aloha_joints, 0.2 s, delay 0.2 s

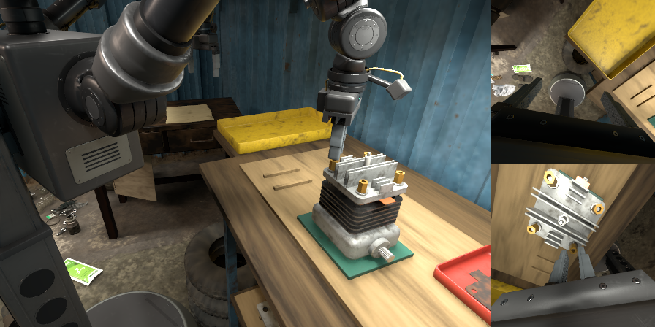R joints 1 133 -11 123 -56 30 -153, 330 -526 1052, 1 0 -100, -98 -18 -1, 19. L joints 127 0 -114 76 -77 42 163, 551 48 1102, 0 0 -100, 0 -100 0, 110. Torso joints 683. Camera -173 -690 1297, 70 53 -48, 61 -79 0
[2.218, 0.000, -1.987, 1.324, -1.348, 0.725, 2.839, 1.00, 0.022, 2.318, -0.196, 2.149, -0.982, 0.525, -2.665, 0.17, 0.683]

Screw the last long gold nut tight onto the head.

[2.218, 0.001, -1.985, 1.327, -1.348, 0.725, 2.840, 1.00, -0.007, 2.295, -0.210, 2.166, -0.958, 0.473, -2.858, 0.00, 0.683]
